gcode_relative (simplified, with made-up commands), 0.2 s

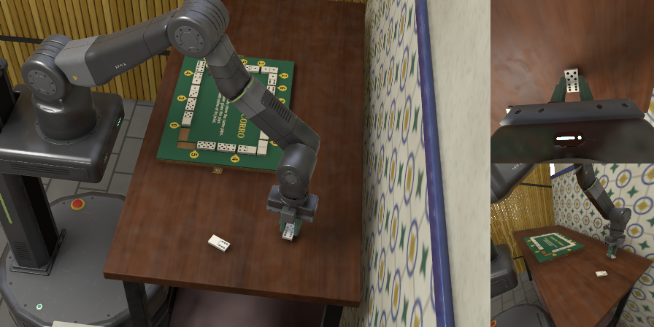R 654 -186 26, 0 0 -100, 98 -17 0, 23. Base. Camera 658 -1175 1373, -8 66 -75, 99 13 1

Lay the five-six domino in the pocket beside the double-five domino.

G91 G1 X-7.3 Y6.4 Z26.5 A0.0 B0.0 C-2.5 S15.2
